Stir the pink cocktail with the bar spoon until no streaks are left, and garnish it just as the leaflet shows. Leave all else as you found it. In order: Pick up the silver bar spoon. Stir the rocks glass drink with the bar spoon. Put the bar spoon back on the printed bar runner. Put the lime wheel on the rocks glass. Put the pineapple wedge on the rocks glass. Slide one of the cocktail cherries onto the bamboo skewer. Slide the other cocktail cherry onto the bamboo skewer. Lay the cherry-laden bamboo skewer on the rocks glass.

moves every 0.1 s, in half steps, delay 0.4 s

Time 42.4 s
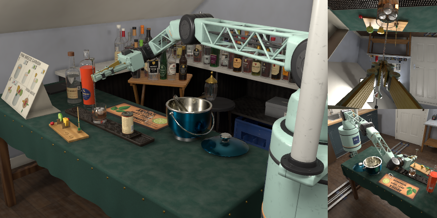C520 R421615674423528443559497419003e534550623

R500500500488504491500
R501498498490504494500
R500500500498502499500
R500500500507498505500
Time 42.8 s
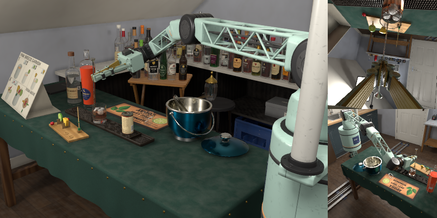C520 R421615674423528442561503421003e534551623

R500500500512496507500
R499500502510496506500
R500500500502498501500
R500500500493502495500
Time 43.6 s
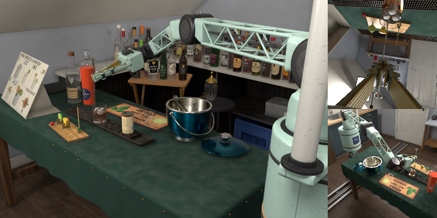C520 R421615674423529442561503421003e534550623

R500500500512496507500
R500502500510496506500
R500500500501498503500
R500500500493502495500
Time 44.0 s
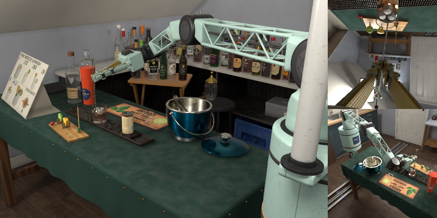C520 R421615674423528442559496419003e534550623

R500500500488504493500
R501498498490504494500
R499500502498502499500
R500498500507498505500
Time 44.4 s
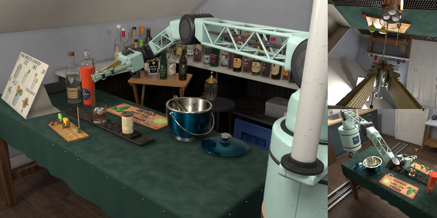C520 R421615674423528442561503421003e534551623

R500500500
hold
hold
hold
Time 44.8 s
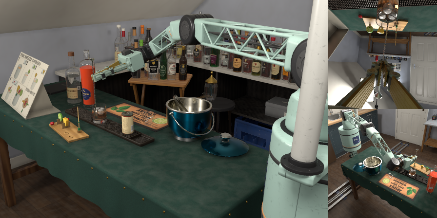C520 R421615674423528442559496419003e534551623

R500496500
R500494500
R498492499
R498492499
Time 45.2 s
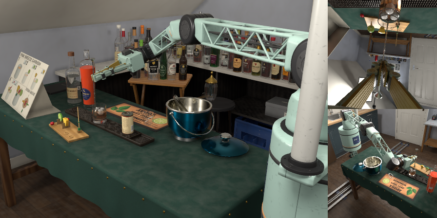C520 R421615674423528443560500420003e534550623

R499492497
R501492498
R498492499
R498492499
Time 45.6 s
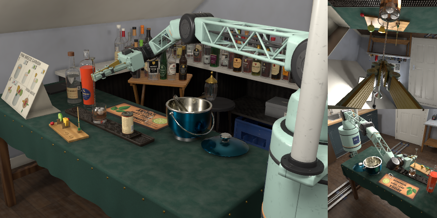C520 R421614674423528443560500420003e534549623

R500492500
R500492500
R500492500
R500490500
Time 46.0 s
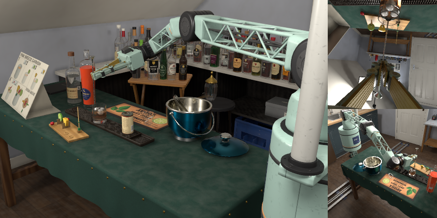C520 R421613674423528443560500420003e534547623

R500490500
R500492500
R500492500
R500494500
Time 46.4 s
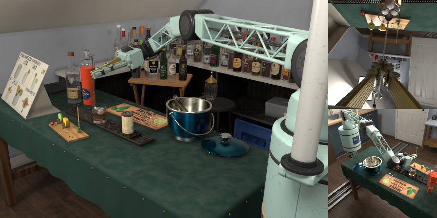C520 R421611674423528443560500420003e534546623

R500492500
R500492500
R500492500
R500492500
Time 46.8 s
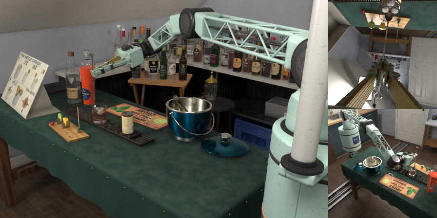C520 R421609674423528443560500420003e534544622

R500492500
R500492500
R500492500
R500492500
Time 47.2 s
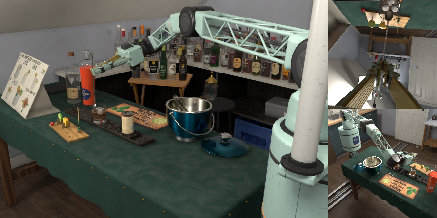C520 R421608674423528443560500420003e534543622

R500492500
R500492500
R500490500
R500486500
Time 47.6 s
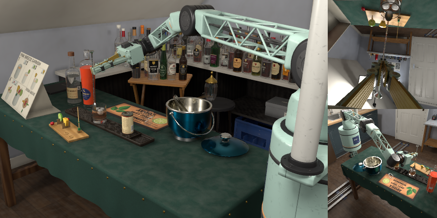C520 R421606674423528443560500420003e534542622

R500480500
R500474500
R500470500
R500470500
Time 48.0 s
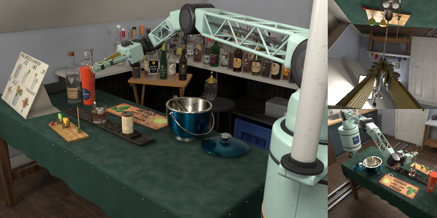C520 R421604674423528443560500420003e534540622

R501480498
hold
hold
hold
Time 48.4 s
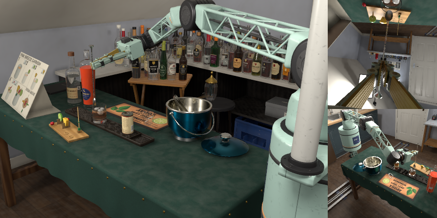C520 R421599674423528443559500420003e534536622

R500484489509494499500
R499470476515488499500
R500456468525480497500
R504460472530476494500
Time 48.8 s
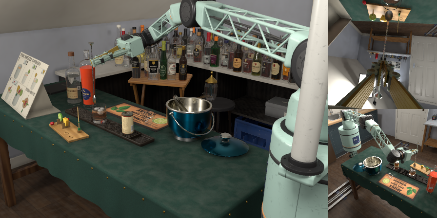C520 R421597673423528443560500420003e534533622

R513482483531474493500
R519510495530474494500
R522530504529474498500
R525536503529474498500
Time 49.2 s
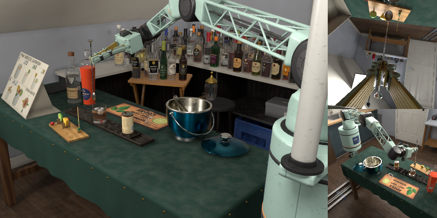C520 R420592670427533441565508424003e532526620

R526538504530476499500
R528540504531476497500
R531542508532476495500
R534542511532476495500
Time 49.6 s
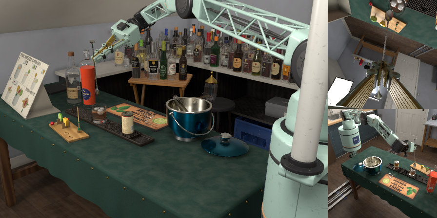C520 R424592668439549438578521441003e529526618

R535544514532476495500
R538546517534476494500
R540550518534476494500
R541552520534476494500
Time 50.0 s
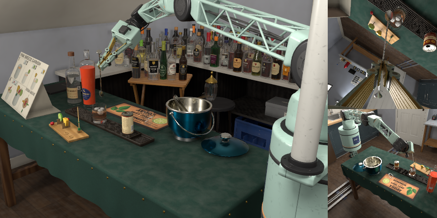C520 R430600669449562440586532461003e528527618

R542554525534476494500
R544556525535476492500
R546556531535476492500
R545554532534476494500
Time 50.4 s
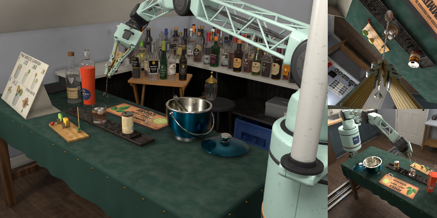C520 R438610672460575447591538484003e527521616

R548558538534476494500
R549558540534478494500
R549558545536478495500
R549558547536478495500
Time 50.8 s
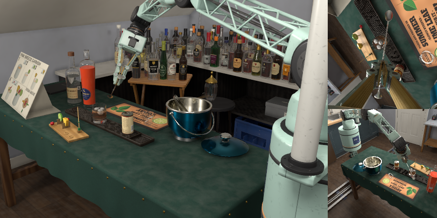C520 R447622678469586459592537509003e527513614

R549560551536478495500
R549560555536478495500
R551558558534478496500
R551558562536478497500
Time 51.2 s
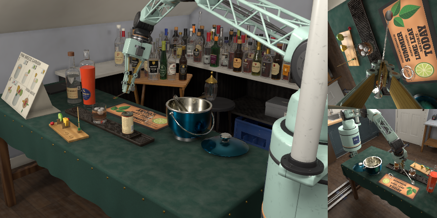C520 R457635686476594474589532532003e529508614

R550560566536478497500
R548562565536478497500
R542564553532480495500
R531562537527484497500
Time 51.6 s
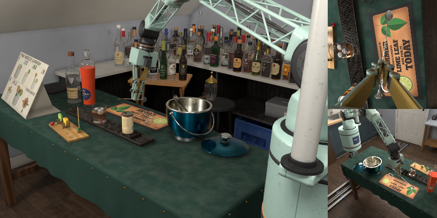C520 R467647698480598492582521553003e531505614

R516552519520492499500
R509540505511498498522
R502522501
hold
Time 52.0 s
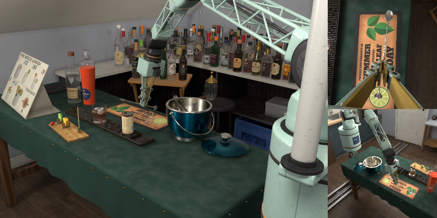C520 R475659710481598508573508568003e535508617

hold
R500498500500500500500
hold
hold
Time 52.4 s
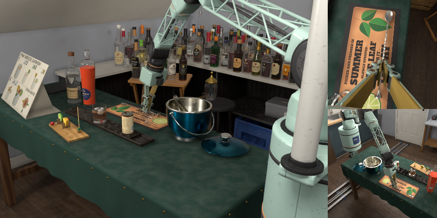C520 R478669713481597518568500573009e534511617

hold
R500472500
R497440497499502502500
R490408494501504503500
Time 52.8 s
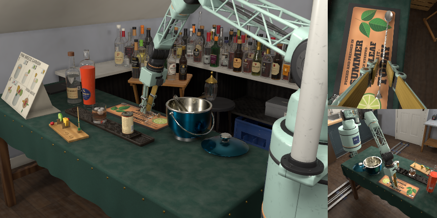C520 R478669713481597518569500573028e534511617

R479400488501506503500
R460400480500506504500
R446406473500506504500
R427428466500508504500
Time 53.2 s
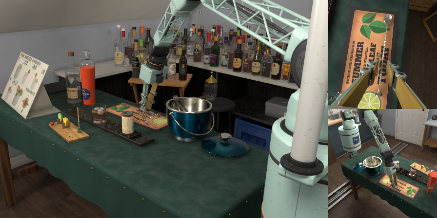C520 R478666713481596518569500573028e535506616

R411446457500508504500
R402464454500506504500
R398478452500506504500
R397490450500506504500
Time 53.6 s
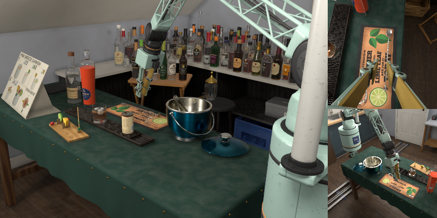C520 R471643709478595521572501569028e533490609

R397494450502506505500
R397496450502506505500
R396496452502506507500
R396498452502506507500
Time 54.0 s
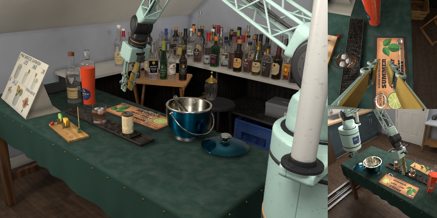C520 R452634700476594523576503565028e523484600

R397494450503506508500
R395496449503506508500
R397496450502506505500
R396496452502506505500
